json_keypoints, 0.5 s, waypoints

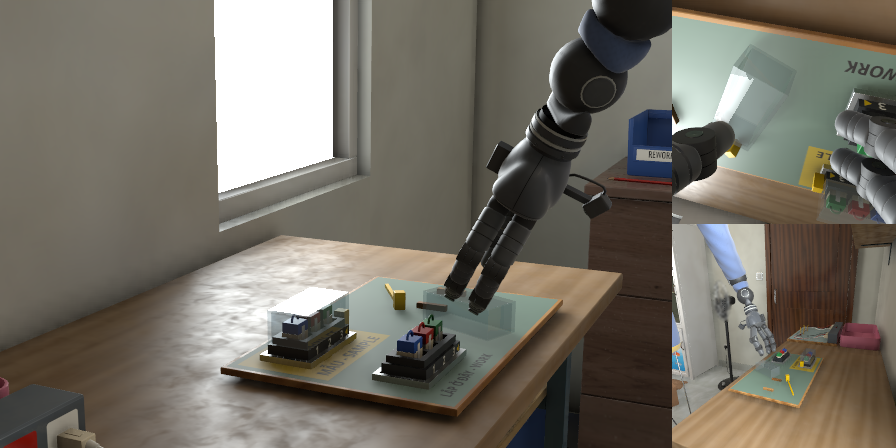R 642 139 98, 42 -23 -88, 12 97 -20, 72, tips 0 -48 176, 15 46 178, -15 47 178. Camera 448 1283 406, 30 -93 -21, -95 -31 0
{"arm": {"points": [590.9, 166.3, 203.4, 636.5, 93.9, 107.6, 647.2, 183.3, 89.1], "thumb": [0.0, -47.7, 176.3], "index": [15.2, 46.4, 178.0], "middle": [-15.2, 46.8, 177.9]}}

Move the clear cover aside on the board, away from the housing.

{"arm": {"points": [565.3, 146.5, 191.2, 605.1, 68.7, 97.0, 650.7, 148.3, 95.3], "thumb": [0.0, -48.2, 176.0], "index": [15.2, 46.5, 177.6], "middle": [-15.2, 47.6, 177.9]}}
